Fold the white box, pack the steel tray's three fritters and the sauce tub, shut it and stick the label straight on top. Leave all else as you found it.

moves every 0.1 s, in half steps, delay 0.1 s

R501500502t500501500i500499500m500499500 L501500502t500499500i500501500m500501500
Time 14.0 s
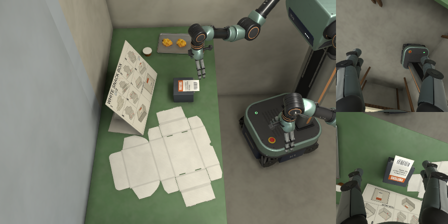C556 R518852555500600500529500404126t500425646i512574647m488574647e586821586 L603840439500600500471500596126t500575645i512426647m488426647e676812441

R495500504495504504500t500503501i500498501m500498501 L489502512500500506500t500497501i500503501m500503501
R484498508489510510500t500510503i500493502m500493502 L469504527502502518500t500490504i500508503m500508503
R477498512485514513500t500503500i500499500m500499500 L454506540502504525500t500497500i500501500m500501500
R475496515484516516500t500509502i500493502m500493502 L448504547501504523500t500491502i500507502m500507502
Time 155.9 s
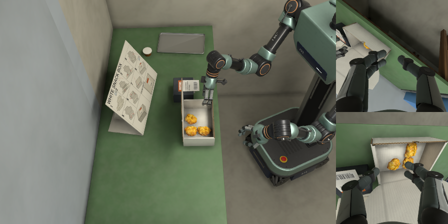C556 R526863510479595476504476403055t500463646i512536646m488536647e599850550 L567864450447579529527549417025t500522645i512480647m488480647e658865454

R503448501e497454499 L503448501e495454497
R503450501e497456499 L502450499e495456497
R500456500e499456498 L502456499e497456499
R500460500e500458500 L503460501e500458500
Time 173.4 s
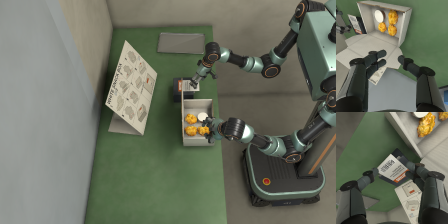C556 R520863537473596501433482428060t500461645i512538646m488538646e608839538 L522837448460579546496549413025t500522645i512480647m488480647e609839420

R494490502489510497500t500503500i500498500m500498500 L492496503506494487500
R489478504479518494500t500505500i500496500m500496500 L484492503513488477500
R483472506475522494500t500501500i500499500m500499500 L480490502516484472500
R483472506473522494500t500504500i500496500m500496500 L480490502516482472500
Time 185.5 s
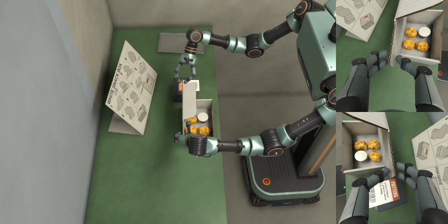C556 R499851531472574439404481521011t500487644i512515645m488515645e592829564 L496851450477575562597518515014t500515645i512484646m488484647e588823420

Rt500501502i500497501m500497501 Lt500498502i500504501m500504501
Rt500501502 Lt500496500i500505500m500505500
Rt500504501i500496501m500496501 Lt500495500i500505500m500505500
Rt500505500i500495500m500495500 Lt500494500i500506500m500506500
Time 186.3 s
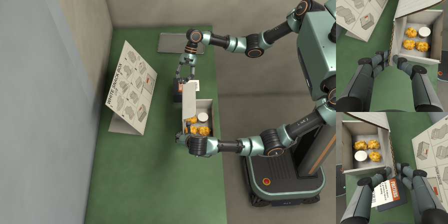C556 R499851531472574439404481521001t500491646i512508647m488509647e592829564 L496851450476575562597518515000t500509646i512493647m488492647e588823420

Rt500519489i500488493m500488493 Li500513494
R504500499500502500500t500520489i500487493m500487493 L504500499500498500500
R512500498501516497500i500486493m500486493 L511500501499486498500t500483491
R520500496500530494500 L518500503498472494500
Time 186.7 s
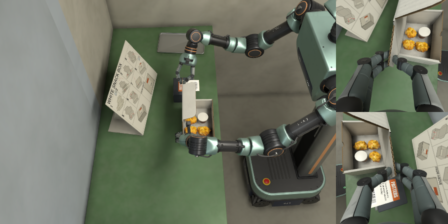C556 R499852530472574439404481521000t500493645i512507646m488508646e592829564 L496852450476575562597518515000t500508645i512493646m488493646e588823420

R523498494502536493500 L523498505498466494500
R523498492502536493500 L523498505498466494500
R522500491500538494500 L521500508500466494500
R522500489499538492500 L520500510501464491500
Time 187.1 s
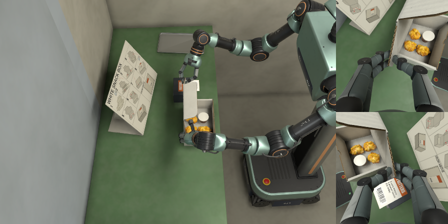C556 R503851530462577448411485543000t500493645i512507646m488509646e599835561 L500851450466577555592515536000t500508645i512494646m488492646e595830422

R519500487496536489500t500518491i500487494m500484492 L519500513503466489500
R517500482491534486500 L520500516506466487500i500511495m500516493
R516500480489534487500 L519500519508466487500
R518500479489534487500 L519500519510466484500
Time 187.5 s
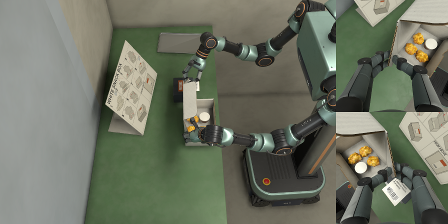C556 R506851528455579457425493565000t500494645i512507646m488509646e605839555 L503851452459579546581507558000t500507644i512494646m488492646e601835427

R516502480489534487500 L517500520510466486500
R516502480487534487500 L517502520513466487500
R516504478482530489500 L518504522517470488500
R513506477477528493500 L516504522522472491500
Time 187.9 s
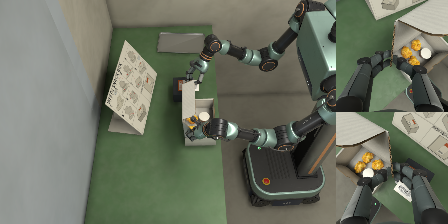C556 R509851525453580462441503581000t500493645i512507646m488508646e608840548 L506851454456580542566497575000t500507644i512493646m488492646e605837432

R513506477475528494500 L514506523525472492500
R511508477473528496500 L514508523525472494500
R513510477473526502500m500486494 L516510522527476499500
R516512478473522509500 L518512522530478507500
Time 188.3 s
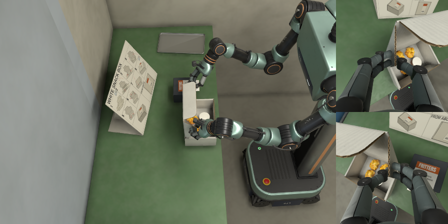C556 R512851521447575460463522590000t500493646i512507646m488507645e614843545 L509851459451575544545479587000t500508645i512494646m488493646e610840435

R516514478471520514500 L520514521529480511500
R516518480472518518500 L520516521528482516500m500513494
R520522483478512524500 L521522518524488522500
R525526485487504530500 L523526513518496528500
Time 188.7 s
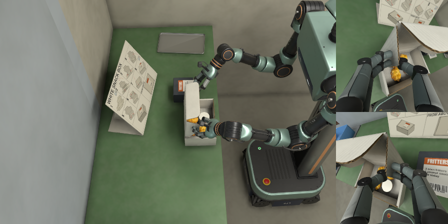C556 R515853517434562457474535590000t500491646i512507646m488508645e627846542 L513853462438562548534465588000t500510646i512493646m488492646e623845437

R525530487490498533500t500521488i500487495m500485495 L525530511514502531500
R523530488489498531500 L524530509512504530500
R520530489490496528500 L522532510509504528500
R518530490494494527500 L518532509508504525500
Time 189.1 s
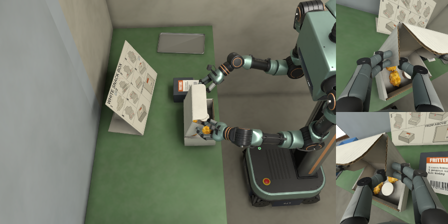C556 R519856516422546457470534589001t500491647i512508646m488509645e644847540 L517856463426546550537466586002t500510646i512493646m488491645e639847437

R516530491494494525500 L516532510508506523500
R514530491495494523500 L515532508508506523500
R512526492496494520500 L513528506506506519500
R508522493497494516500 L510524505505506515500t500480489m500516494
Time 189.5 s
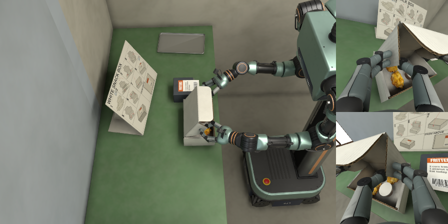C556 R523862516414528457464527589001t500491646i512509646m488510646e653846541 L521861463418528550543473586002t500510646i512492646m488490646e648847436

R506520494498494513500 L508524506503506514500
R506520494498494513500 L508524506503506514500
R506522492498494513500 L508524506504506511500
R506522494500494513500 L508524506502506512500
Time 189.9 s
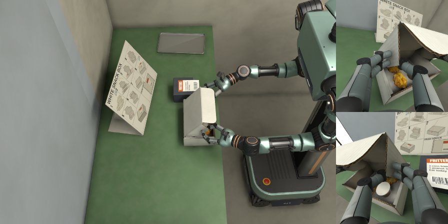C556 R525865516411518458462522590001t500491646i512509646m488510646e656846541 L523864463415518550546479586002t500510646i512492646m488490646e651847436

R506520494500494513500 L506524506500506513500
R504520494502494512500 L506522504499506511500
R504518494504494511500 L506522504499506511500
R505518496506494511500 L505522503497506511500
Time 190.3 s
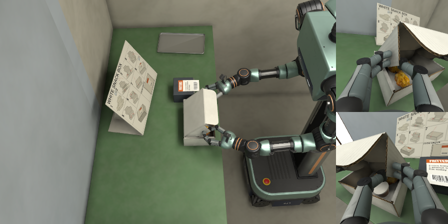C556 R526868516410510458460516590001t500491646i512509646m488510647e657846542 L524867462414510550548484586001t500509646i512492646m488490646e652847435

R505520503515494512500 L505524496487506513500
R504520507521494512500 L504524492479506513500
R502514506515494508500 L503518495484504508500
hold
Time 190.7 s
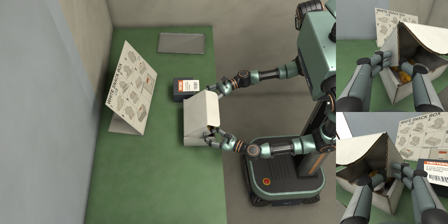C556 R527871517409506458459503591000t500492646i512508646m488509646e657846543 L525870461413505550550497587000t500509645i512493646m488492646e652847434

hold
L500502500500500500500t500480489m500513495
hold
hold
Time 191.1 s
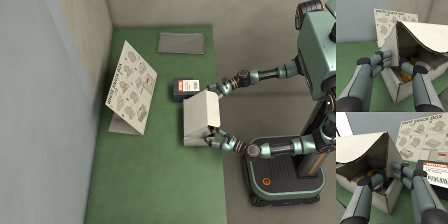C556 R527871517410506458458501591000t500492646i512508646m488508646e656846544 L525870461413505549549500587000t500509645i512493646m488493646e652847435

hold
L501506497499504498500t500483491i500510496m500511495
L501510497499506498500t500493497i500504499m500505499
L502510499t500501500i500499500m500499500
